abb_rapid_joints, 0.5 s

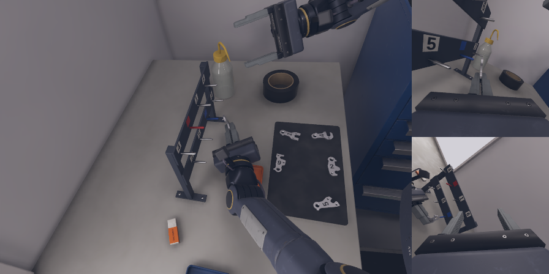R joints 28 14 -24 107 -86 -68 159, 499 -429 296, 93 34 -11, 24 -37 90, 80. L joints -23 93 18 54 102 38 41, 546 -366 75, 21 -98 -5, -93 -22 30, 4. Torso joints 435. Camera 472 96 631, 20 -60 -78, -98 -12 -15
T_ROB_R: MoveAbsJ [28.0,13.7,-23.8,107.0,-86.0,-67.7,159.2], vmax, fine, tool0;
T_ROB_R: g_MoveTo 79.7;
T_ROB_L: MoveAbsJ [-23.3,93.4,18.0,53.5,102.5,38.1,41.1], vmax, fine, tool0;
T_ROB_L: g_MoveTo 3.6;
Set_torso [435.2];

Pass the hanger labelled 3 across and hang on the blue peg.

T_ROB_R: MoveAbsJ [28.0,13.8,-23.8,106.9,-86.0,-67.8,159.2], vmax, fine, tool0;
T_ROB_L: MoveAbsJ [-24.0,95.0,16.5,48.8,99.5,38.2,45.9], vmax, fine, tool0;
T_ROB_L: g_MoveTo 0.4;
